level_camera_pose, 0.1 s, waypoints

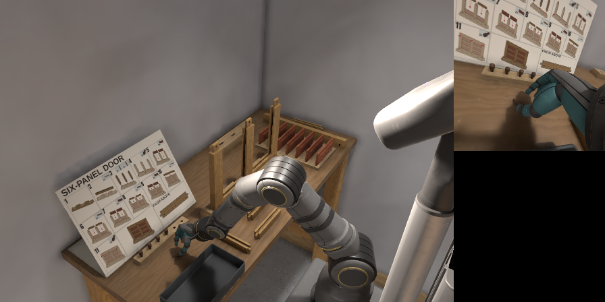R -153 935 842, -39 91 -14, -44 -5 90, 18, tips 13 18 104, 13 59 106, 5 36 62. Base. Camera 979, 0 56 83, 100 0 0
R462734460461591486456495590018t500500500i500500500m500500500 B500500500

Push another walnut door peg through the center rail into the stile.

R463733462453587486470499595013t500502500i500497499 B500501500
